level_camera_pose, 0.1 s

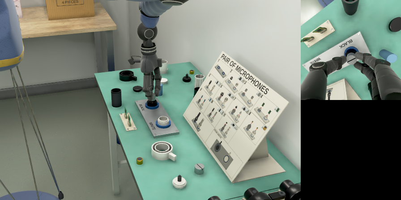R 3 704 1340, 6 100 -3, 29 1 96, 21, tips 0 -23 177, 15 20 178, -15 20 177. Base. Camera 1576, 0 48 88, 100 0 0
R501676585506600497529501596021t500500500i500500500m500500500 B500500500

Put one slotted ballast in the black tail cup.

R501677585506600497529501596006t500509497i500490496m500495499
